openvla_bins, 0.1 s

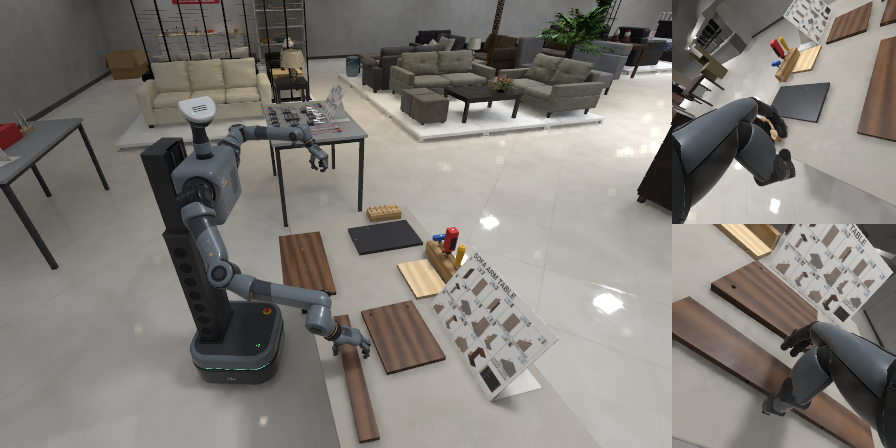R 47 439 1197, 2 83 55, 98 -11 14, 81, tips 17 -3 124, 28 95 125, 6 96 124, -17 95 121. L -87 -282 1826, 1 83 55, -89 -25 38, 7, tips 17 -30 108, 25 -63 109, 6 -43 75, -13 -40 67. Base. Camera 1799, -1 -83 -56

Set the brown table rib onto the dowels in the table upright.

128 132 131 128 128 128 216 128 128 128 128 128 128 128 128 128 128 128 128 128 128 128 128 128 128 20 128 128 128 128 128 128 128 128 128 128 128 128 128 128 128
